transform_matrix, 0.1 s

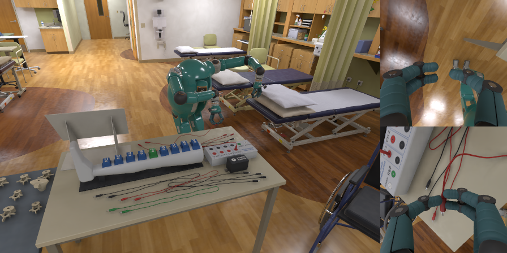R 457 -162 106, 42 -25 -87, -90 -20 -38, 2, tips 0 -11 129, 12 7 130, -12 9 130. L 443 342 196, 0 0 -100, 1 -100 0, 18, tips 0 18 129, 12 -17 131, -12 -17 131. Base. Camera 1408 -1298 912, -65 59 -49, 66 75 2
right matrix: 0.083 -0.904 0.420 0.457 -0.948 -0.201 -0.246 -0.162 0.306 -0.378 -0.874 0.106; gripper: 0.002; thumb: 0.000 -0.011 0.129; index: 0.012 0.007 0.130; middle: -0.012 0.009 0.130
left matrix: 1.000 0.010 0.003 0.443 0.010 -1.000 -0.001 0.342 0.003 0.001 -1.000 0.196; gripper: 0.018; thumb: 0.000 0.018 0.129; index: 0.012 -0.017 0.131; middle: -0.012 -0.017 0.131
base: 0.000 0.000 0.000

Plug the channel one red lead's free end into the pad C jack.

right matrix: 0.094 -0.816 0.570 0.465 -0.874 -0.341 -0.345 -0.209 0.476 -0.466 -0.746 0.126; gripper: 0.000; thumb: 0.000 0.006 0.117; index: 0.012 -0.006 0.122; middle: -0.012 -0.005 0.122
left matrix: 1.000 0.010 0.003 0.443 0.010 -1.000 0.000 0.342 0.003 0.000 -1.000 0.196; gripper: 0.019
